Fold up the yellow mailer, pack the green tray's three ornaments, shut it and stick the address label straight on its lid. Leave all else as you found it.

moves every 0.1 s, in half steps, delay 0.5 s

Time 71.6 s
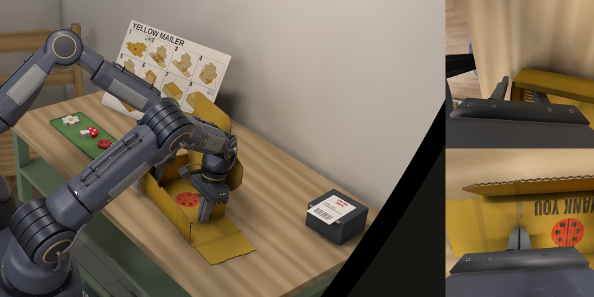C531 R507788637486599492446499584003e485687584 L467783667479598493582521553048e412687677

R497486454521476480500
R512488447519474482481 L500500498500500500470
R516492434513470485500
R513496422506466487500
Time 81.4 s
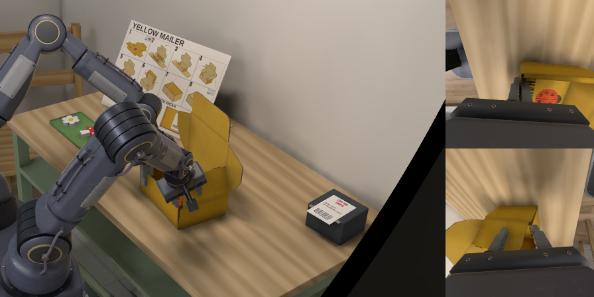C531 R497763627514582555414538466055e467665538 L467780665501600501584499554002e403677675

R482524534491500498500e500504561
R483516538488498502500e526518538
R489518529485494507500e541526521
R495522515483494509500e545530514
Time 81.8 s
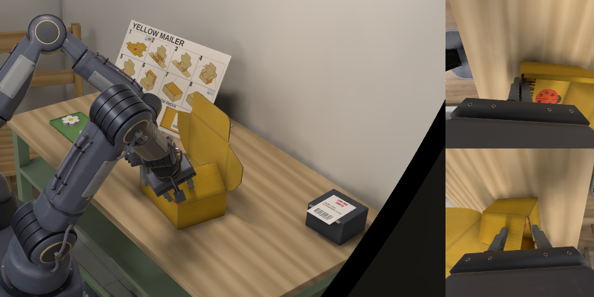C531 R492764635523582552416544468055e464662548 L467780665501600501584499554002e403677675

R496524509482494512500
R495524507482494512500
R498522500484496511500
R501520496484496511500
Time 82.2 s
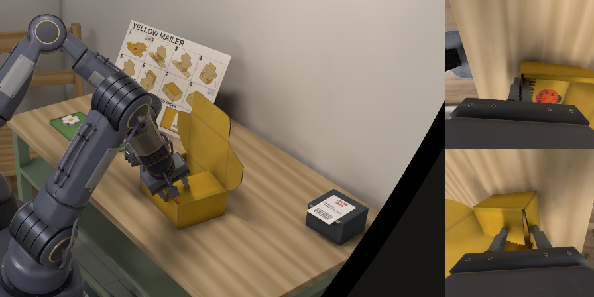C531 R489769641524585547417543464055e463661561 L467780665501600501584499554002e403677675

R503520493484496513500
R504524491480496514494
R505534485474496515500
R506538478467496517500
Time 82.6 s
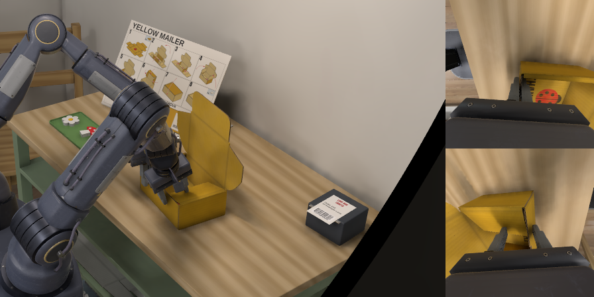C531 R488773643517591538416533456055e472667563 L467780665501600501584499554002e403677675

R509532472465496517500
R510520468464498515500
R506510466464500515500
R503502463467500517500 L496506501
